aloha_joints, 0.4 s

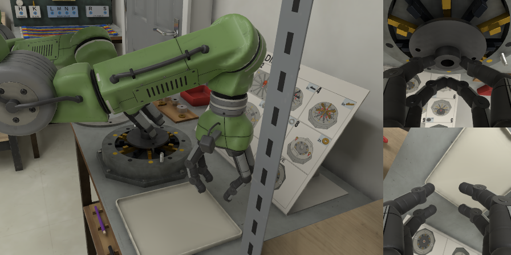R joints 5 -9 42 75 127 139 -17, 478 -230 110, 0 0 -100, -75 67 0, 33, tips 19 -25 147, 18 25 146, -18 25 146, -18 -25 146. L joints -41 -23 23 104 118 104 116, 419 66 90, 52 19 -83, -35 94 0, 29, tips 18 23 146, 18 -22 146, -18 -4 145, -18 5 145. Torso joints 820. Base. Camera 257 -685 472, 30 84 -44, 95 -31 6
[-0.716, -0.407, 0.400, 1.814, 2.059, 1.818, 2.028, 0.23, 0.018, 0.023, 0.146, 0.018, -0.022, 0.146, -0.018, -0.004, 0.145, -0.018, 0.005, 0.145, 0.083, -0.150, 0.737, 1.305, 2.210, 2.433, -0.288, 0.26, 0.019, -0.025, 0.147, 0.018, 0.025, 0.146, -0.018, 0.025, 0.146, -0.018, -0.025, 0.146, 0.820, 0.000, 0.000, 0.000]

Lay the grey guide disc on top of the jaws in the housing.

[-0.718, -0.401, 0.382, 1.798, 2.073, 1.788, 2.055, 0.11, 0.018, -0.001, 0.135, 0.018, 0.012, 0.129, -0.018, 0.026, 0.124, -0.018, -0.025, 0.125, 0.083, -0.150, 0.737, 1.306, 2.210, 2.433, -0.289, 0.26, 0.019, -0.025, 0.147, 0.018, 0.024, 0.147, -0.018, 0.024, 0.146, -0.018, -0.024, 0.146, 0.820, 0.000, 0.000, 0.000]
